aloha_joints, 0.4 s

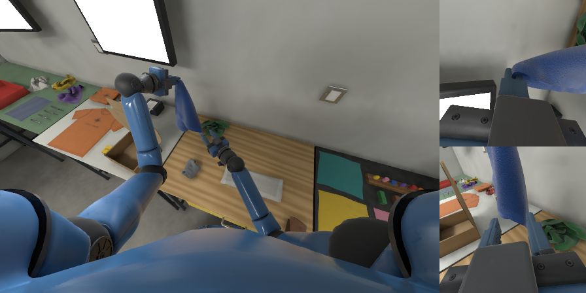R joints -26 -2 110 23 -25 -23, 561 64 1082, 80 59 -11, 59 -81 1, 43. L joints 9 36 112 33 -87 -109, 698 190 1295, 81 -43 -41, -36 19 -91, 3. Torso joints 748. Base. Head 0 56. Camera 102 0 1662, 56 0 -83, 0 -100 0
[0.159, 0.623, 1.951, 0.582, -1.524, -1.898, 0.03, -0.459, -0.042, 1.913, 0.404, -0.443, -0.399, 0.45, 0.748, 0.000, 0.000, 0.000, 0.001, 0.977]

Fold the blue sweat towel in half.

[0.158, 0.623, 1.952, 0.583, -1.524, -1.900, 0.00, -0.459, -0.042, 1.914, 0.404, -0.443, -0.399, 0.45, 0.748, 0.000, 0.000, 0.000, 0.001, 0.977]
